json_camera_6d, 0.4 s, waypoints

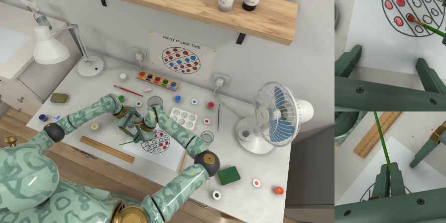R -154 141 930, -49 61 62, -48 -79 39, 5. L -166 82 1005, 49 58 65, -41 81 -42, 96. Base. Camera 1700, 1 -46 -89
{"right": {"position": [-0.154, 0.141, 0.930], "rotation": [-0.724, 0.109, -0.681, -0.481, -0.787, 0.387], "gripper": 0.005}, "left": {"position": [-0.166, 0.082, 1.005], "rotation": [0.769, 0.059, -0.636, -0.409, 0.810, -0.421], "gripper": 0.096}, "base": [0.000, 0.000, 0.000]}

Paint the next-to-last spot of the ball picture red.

{"right": {"position": [-0.152, 0.146, 0.928], "rotation": [-0.725, 0.108, -0.680, -0.481, -0.786, 0.388], "gripper": 0.000}, "left": {"position": [-0.167, 0.084, 1.010], "rotation": [0.775, 0.062, -0.629, -0.408, 0.809, -0.423], "gripper": 0.096}, "base": [0.000, 0.000, 0.000]}
